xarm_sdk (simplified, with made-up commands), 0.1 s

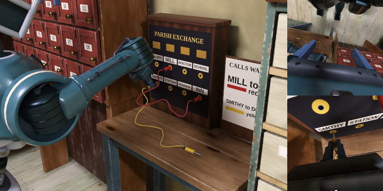R 631 48 133, 62 1 -78, 3 -100 0, 13. L 259 126 508, 0 0 -100, 0 100 0, 110. Base. Camera -221 -896 594, 61 70 -37, 75 -66 -3
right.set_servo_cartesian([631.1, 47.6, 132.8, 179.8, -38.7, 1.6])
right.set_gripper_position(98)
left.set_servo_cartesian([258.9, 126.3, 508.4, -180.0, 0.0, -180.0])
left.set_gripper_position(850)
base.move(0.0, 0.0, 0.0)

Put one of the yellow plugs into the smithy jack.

right.set_servo_cartesian([646.7, 46.1, 131.8, 179.8, -38.7, 1.1])
right.set_gripper_position(0)
left.set_servo_cartesian([259.4, 126.1, 508.3, -180.0, 0.0, -180.0])
base.move(0.1, 0.0, 0.0)
